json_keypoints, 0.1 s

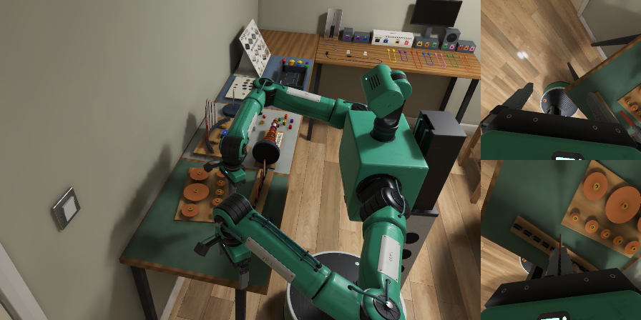R 551 43 168, 1 0 -100, 61 -79 1, 3. L 499 456 284, 0 0 -100, 55 -84 0, 110. Base. Camera 424 1045 1116, 8 -78 -62, -99 -10 1
{"right": {"points": [549.6, 42.8, 287.8, 543.9, 51.8, 167.7, 557.8, 33.9, 167.9]}, "left": {"points": [498.7, 456.4, 404.2, 534.2, 401.9, 284.2, 462.8, 510.5, 284.1]}, "base": [0.0, 0.0, 0.000]}

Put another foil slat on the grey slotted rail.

{"right": {"points": [560.5, -21.3, 290.8, 557.1, -11.8, 170.8, 564.4, -30.4, 170.8]}, "left": {"points": [498.8, 456.2, 404.2, 534.3, 401.9, 284.1, 462.9, 510.5, 284.2]}, "base": [0.0, 0.1, 0.000]}
